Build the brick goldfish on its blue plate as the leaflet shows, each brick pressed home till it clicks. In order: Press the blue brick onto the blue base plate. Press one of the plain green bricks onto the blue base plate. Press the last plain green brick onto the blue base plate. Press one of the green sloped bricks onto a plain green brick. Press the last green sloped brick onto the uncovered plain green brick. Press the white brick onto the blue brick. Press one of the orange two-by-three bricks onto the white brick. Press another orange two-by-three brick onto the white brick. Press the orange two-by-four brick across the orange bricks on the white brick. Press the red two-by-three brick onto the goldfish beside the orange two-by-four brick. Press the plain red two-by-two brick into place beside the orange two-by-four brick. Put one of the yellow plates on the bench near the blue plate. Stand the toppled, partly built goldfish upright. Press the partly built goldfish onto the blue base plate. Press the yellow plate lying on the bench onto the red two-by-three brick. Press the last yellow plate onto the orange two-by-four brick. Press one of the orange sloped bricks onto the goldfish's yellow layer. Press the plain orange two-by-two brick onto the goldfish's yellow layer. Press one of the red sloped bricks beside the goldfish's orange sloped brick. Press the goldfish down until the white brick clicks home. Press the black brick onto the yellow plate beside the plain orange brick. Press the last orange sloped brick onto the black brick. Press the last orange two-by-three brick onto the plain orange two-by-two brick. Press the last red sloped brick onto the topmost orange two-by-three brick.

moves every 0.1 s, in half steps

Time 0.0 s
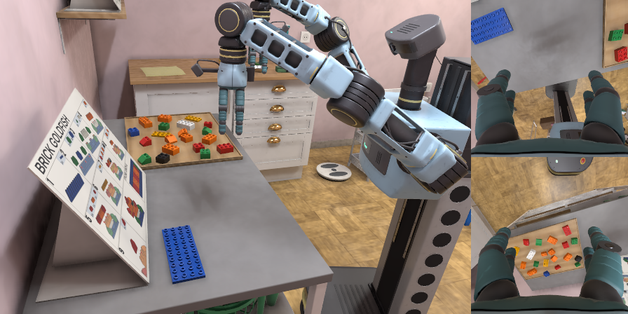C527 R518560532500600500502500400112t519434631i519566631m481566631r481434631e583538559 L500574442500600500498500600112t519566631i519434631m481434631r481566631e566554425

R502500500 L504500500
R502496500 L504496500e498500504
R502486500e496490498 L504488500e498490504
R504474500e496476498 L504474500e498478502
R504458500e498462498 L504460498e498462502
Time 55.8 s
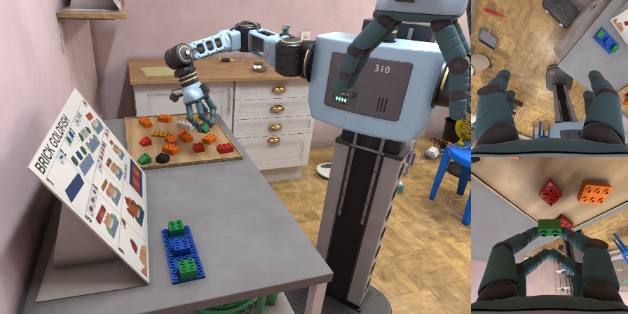C527 R480603501540590484539499592025t519480630i519521631m481505626r481494626e511544568 L550529349500600500420500560112t519566631i519434631m481434631r481566631e603509391

R510478304498536500500e390518428
R510482304496538500500e391518416
R510486304496538500500
R510488304496538500500
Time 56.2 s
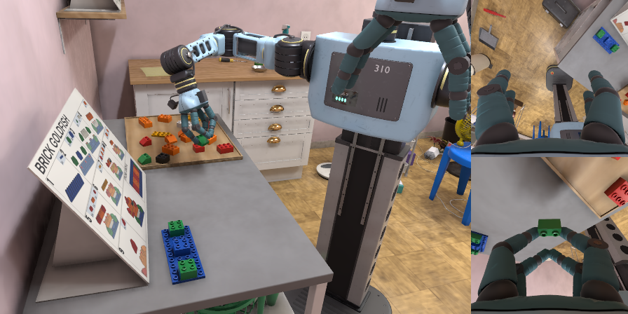C527 R481600472536590477556499583025t519480630i519521631m481505626r481494626e494546556 L549529349501600500420501560112t519566631i519434631m481434631r481566631e603509391

R510490304496538500500
R510494304496538500500
R508496304496538502500
R508498304498538502500
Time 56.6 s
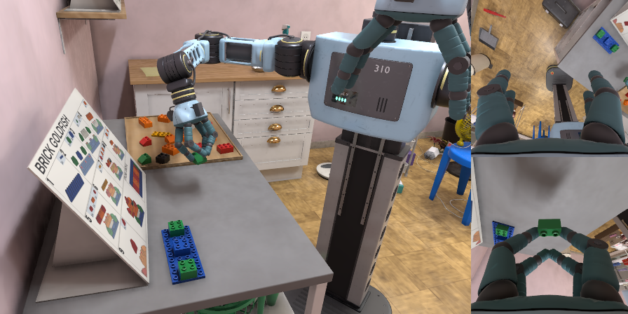C527 R482600442531590471571499571025t519480630i519521631m481505626r481494626e480549537 L549529349501600500420501560112t519566631i519434631m481434631r481566631e603509391

R508500302498538502500e451514336
R510502302496538502500e465506329
R510506304496536502500
R510512306498536502500
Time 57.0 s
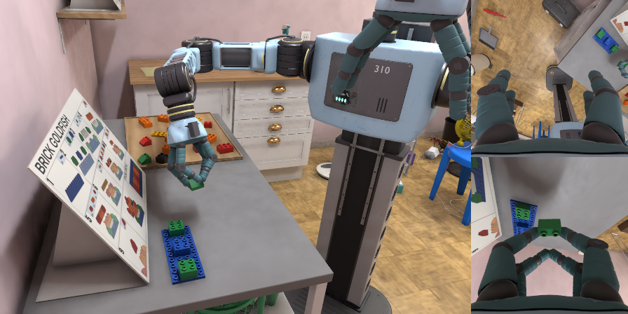C527 R482601412525590465582499557025t519480630i519521631m481505626r481494626e473551511 L549529349500600500420500560112t519566631i519434631m481434631r481566631e603509391

R508516306498538502500
R508520308498538502500
R508526322496534504500
R507534344496530504500
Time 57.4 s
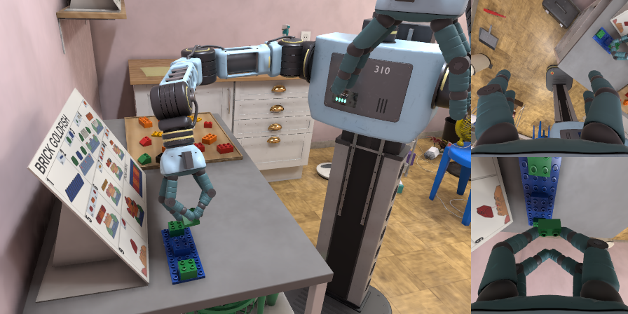C527 R483604383519590462591498541025t519480630i519521631m481505626r481494626e477552484 L549529349501600500420500560112t519566631i519434631m481434631r481566631e603510391

R508538382496524504500
R505538420498518504500
R503526456
R503516480
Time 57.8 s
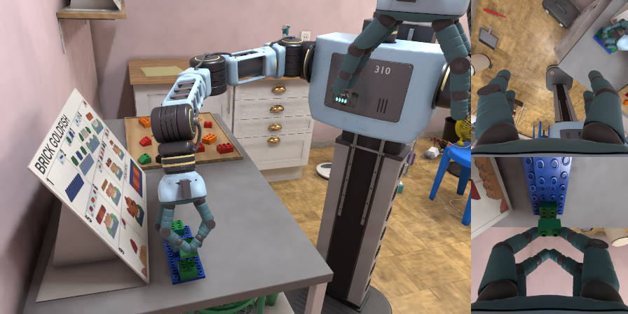C527 R483610370515590460594499533025t519480630i519521631m481505626r481494626e485555469 L550529349501600500420500560112t519566631i519434631m481434631r481566631e603509391

hold
hold
hold
hold
R500512502498500500500
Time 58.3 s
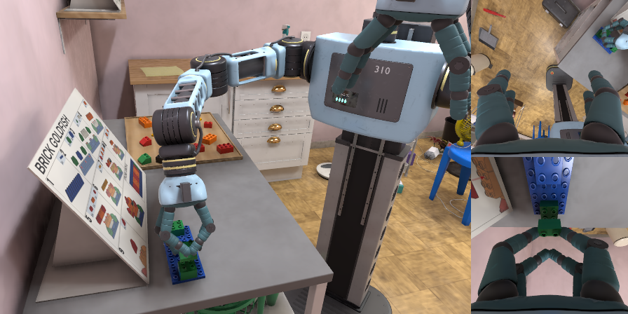C527 R483610370514590459595500532025t519480630i519521631m481505626r481494626e485555468 L550529349501600500420500560112t519566631i519434631m481434631r481566631e603510391

R500526504498498498500
R500534506
R502530504
R502522504
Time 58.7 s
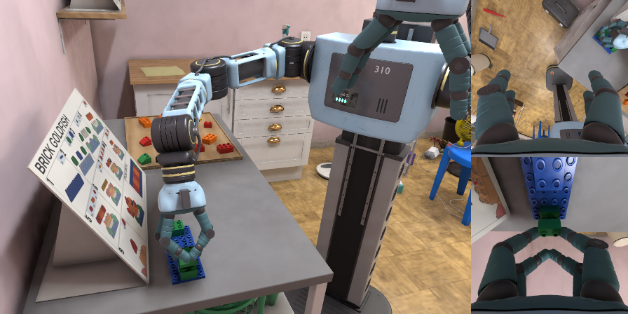C527 R483614370515590459595499533025t519480630i519521631m481505626r481494626e486557469 L549529349501600500420500560112t519566631i519434631m481434631r481566631e603510391

R502514502
R502510502
R502508502
R502512502
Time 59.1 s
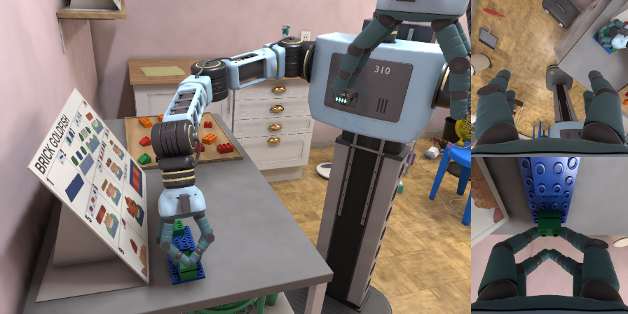C527 R483616370515590459594499533025t519480630i519521631m481505626r481494626e486558468 L550529349501600500420500560112t519566631i519434631m481434631r481566631e603509391

R502518500
R502522498
R502524498
R502520498
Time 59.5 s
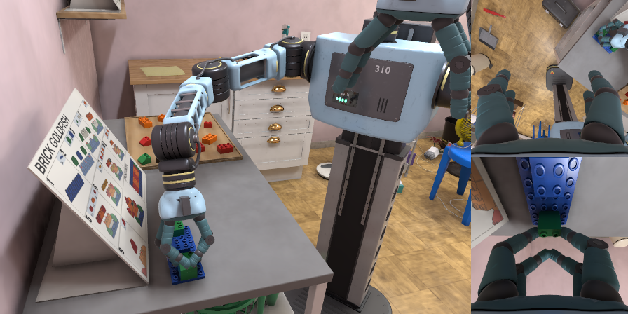C527 R483617370515590458594500533025t519480630i519521631m481505626r481494626e486559468 L550529349500600500420500560112t519566631i519434631m481434631r481566631e603510391

hold
R502512500
R502504502
R502500502
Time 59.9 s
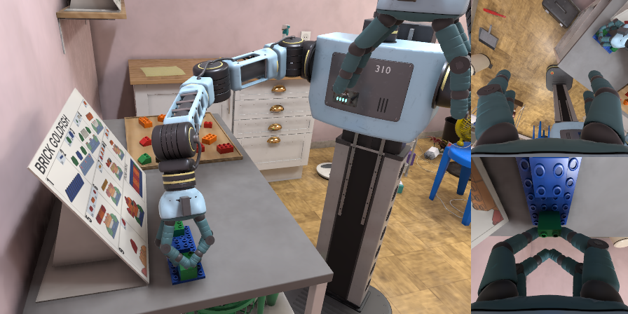C527 R483617370515590459595500533025t519480630i519521631m481505626r481494626e487559468 L550529349500600500420500560112t519566631i519434631m481434631r481566631e602510391

R502498502
R502498502
hold
R502498502
hold
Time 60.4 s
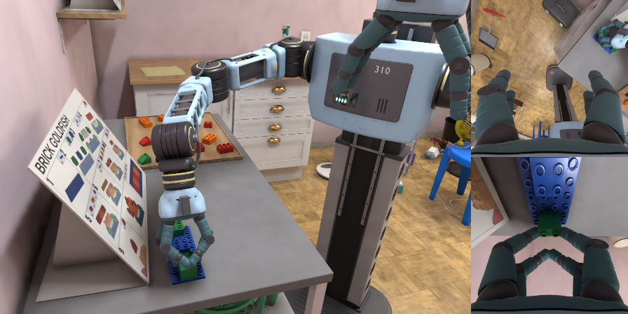C527 R483617370515590459594499533025t519480630i519521631m481505626r481494626e486559468 L550529349501600500420500560112t519566631i519434631m481434631r481566631e603510391

hold
Rt500511496i500482494m500492496r500508496
R502496502t500500499i500499500m500501500r500501500
Rt500498500i500502500m500502500r500498500
R502494502t500496500i500504500m500504500r500496500
R502488502t500491500i500509499m500514502r500485502
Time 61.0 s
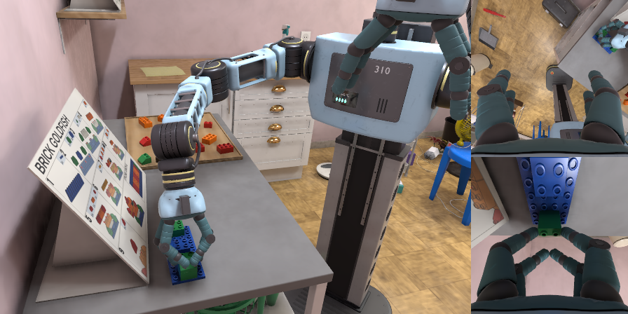C527 R483617370515590459594499533032t519476630i519525631m481509626r481491626e486559468 L550529349501600500420500560112t519566631i519434631m481434631r481566631e603510391

R502476504t500490501i500509500m500518504r500482504
R502450512500502500500t500496501i500504500m500517504r500484504
R499426526500506500500m500512503r500489503
R494416564502518500500
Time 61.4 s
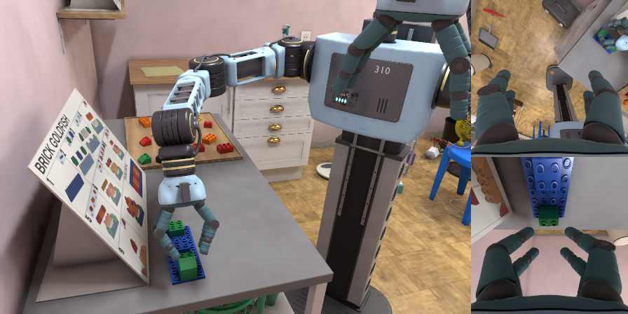C527 R483609372514590458595499531044t519470631i519530631m481527630r481473631e484556470 L550529349501600500420500560112t519566631i519434631m481434631r481566631e603509391

R485420606504530500500m500504501r500496501
R475438643506540502500
R469456665506546500500r500498500
R462476675508550500500
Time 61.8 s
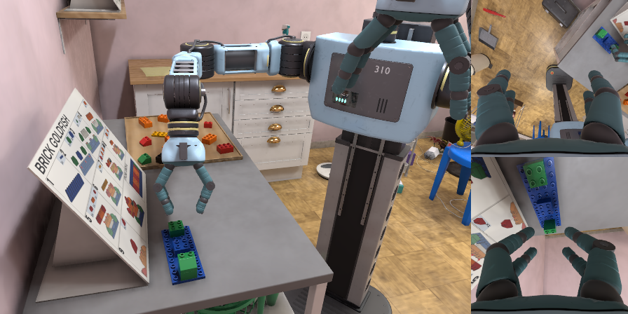C527 R478600392504591458599500511044t519470631i519530631m481529631r481470631e476550489 L549529349501600500420500560112t519566631i519434631m481434631r481566631e603510391

R458488677508552498500
R452496675508552498500e495488652
R444502672508552498500
R439508670510552498500
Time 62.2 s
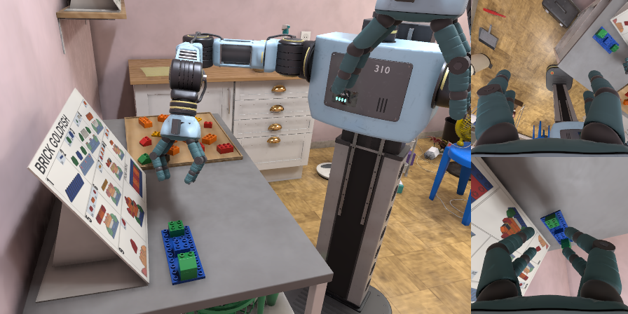C527 R470599419493592461599500483044t519470631i519530631m481529631r481470631e474548514 L549529349501600500420500560112t519566631i519434631m481434631r481566631e603509391

R433512668510552496500
R425516666510552496500
R419520663508552496500
R413524661508552496500
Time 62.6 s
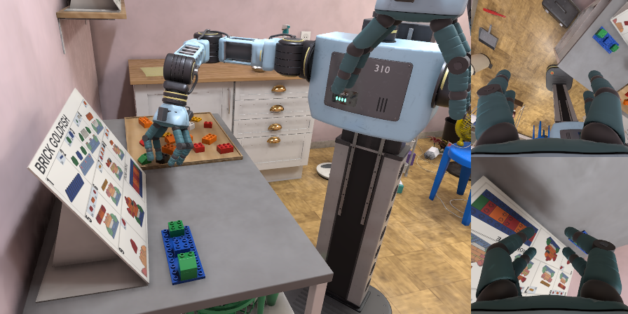C527 R458602444485593467590499457044t519470631i519530631m481529631r481470631e479548535 L549529349501600500420500560112t519566631i519434631m481434631r481566631e603509391

R409526659508552496500
R403528655508552496500
R399532651508552496500
R404534635508548498500e533502543
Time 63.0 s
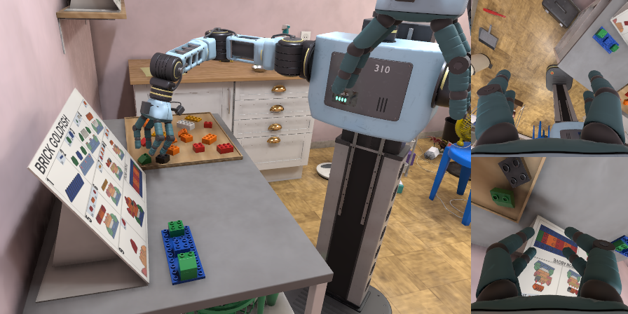C527 R443606467480595475575499434044t519470631i519530631m481529631r481470631e487548548 L550529349501600500420500560112t519566631i519434631m481434631r481566631e603509391

R412536619506542498500e523506527 Le496502500
R433534590506532498500
R452530562504522500500
R475522537
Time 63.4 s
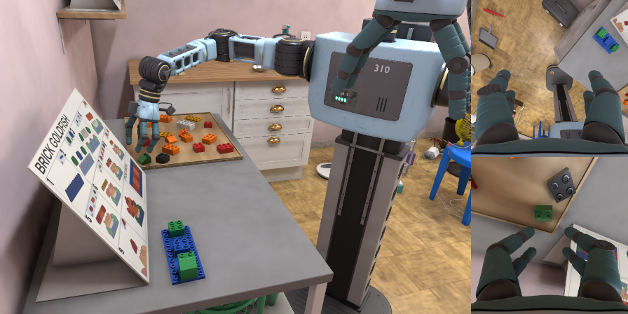C527 R432612481477596481564500423044t519470631i519530631m481529631r481470631e490549552 L549529349501600500420501560112t519566631i519434631m481434631r481566631e603509391

hold
hold
R500500502500502500500
hold
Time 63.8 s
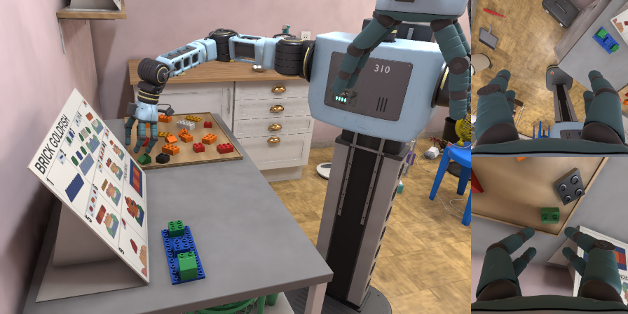C527 R431613483477596482562500422044t519470631i519530631m481529631r481470631e491549552 L549529349501600500420500560112t519566631i519434631m481434631r481566631e603509391

hold
R504514500t500501500i500499500m500499500r500501500
R506532500t500505499i500494499m500493499r500507499
R506544502t500501500i500499500m500499500r500501500
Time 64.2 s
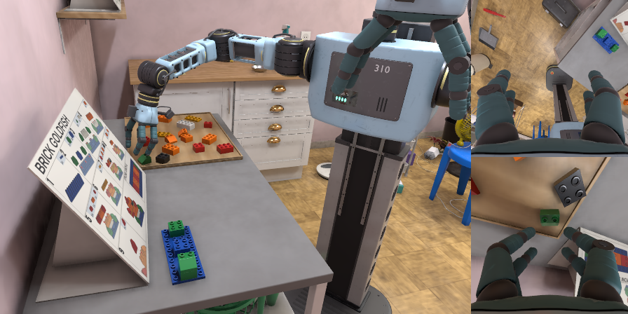C527 R431616482477596482562500421038t519473631i519528631m481527631r481473631e490549552 L549529349501600500420500560112t519566631i519434631m481434631r481566631e603509391

R504544502i500499500r500501500
R504534500t500499500
R504522500
hold
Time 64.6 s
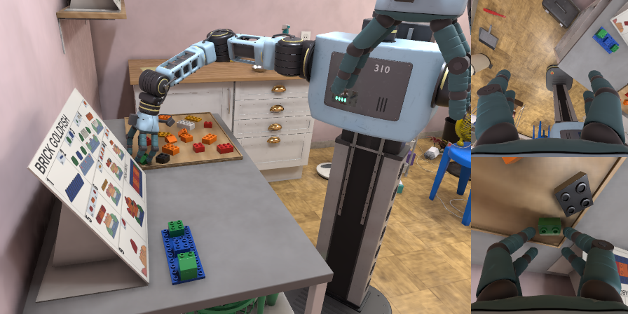C527 R431621482477596482562500421039t519472631i519528631m481528631r481472631e490549551 L549529349501600500420500560112t519566631i519434631m481434631r481566631e603509391

hold
R502500500
hold
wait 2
Rt500511500i500489500m500488500r500512500
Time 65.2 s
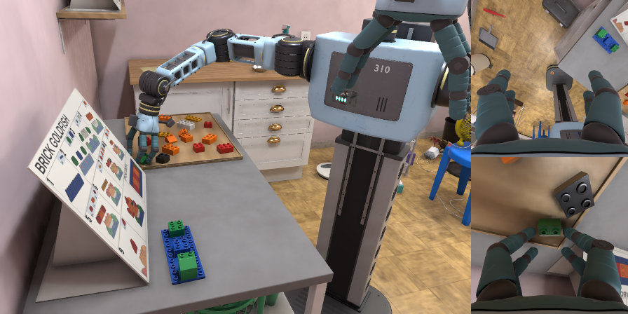C527 R431622482477596482562500421039t519473631i519527631m481528631r481473631e489549551 L549529349501600500420500560112t519566631i519434631m481434631r481566631e603509391

hold
Rt500505500i500495500m500495500r500505500
Rt500504498i500491497m500493497r500507497
Rt500512495i500478491m500483492r500517492
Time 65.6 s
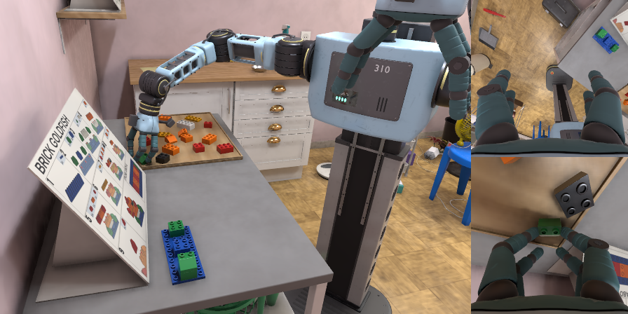C527 R431622482477596482562500421027t519478631i519522631m481517630r481484630e489549551 L549529349501600500420500560112t519566631i519434631m481434631r481566631e603509391

Rt500520491i500468484m500473485r500527485
Ri500470486m500478489r500521489
Rt500522491i500468484m500485492r500515492
Rt500521492
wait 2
R504472500
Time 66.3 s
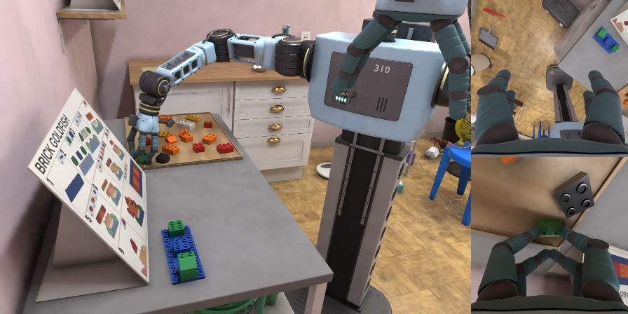C527 R431622482477596482562500421025t519480630i519521631m481506625r481495625e489549551 L549529349501600500420500560112t519566631i519434631m481434631r481566631e603509391

R506446496500492500500
R513418480500472500500
R523404463500448500500
R532412447500428500500
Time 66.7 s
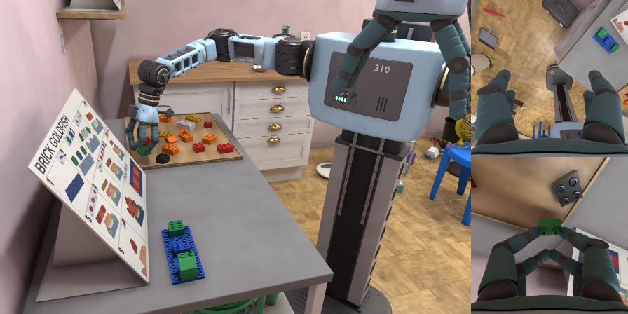C527 R432612480479596479570500429025t519480630i519521631m481506625r481495626e490549552 L549529349501600500420500560112t519566631i519434631m481434631r481566631e603509391

R536426437500414500500
R538444435500408500500
R540458433500404500500
R542468435498404500500
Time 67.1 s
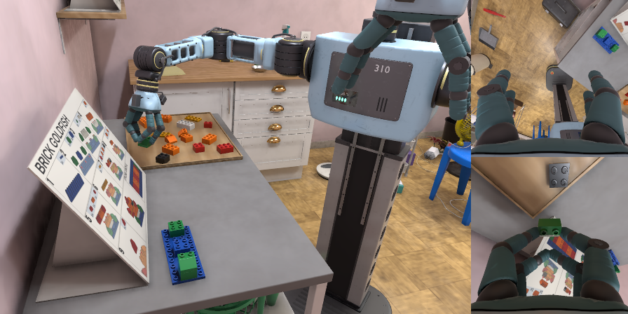C527 R438602470491596473595500468025t519480630i519521631m481506625r481495626e487548548 L549529349501600500420500560112t519566631i519434631m481434631r481566631e603509391

R542474435498404500500
R544480437498404500500
R544484439498404500500
R544486439498402500500
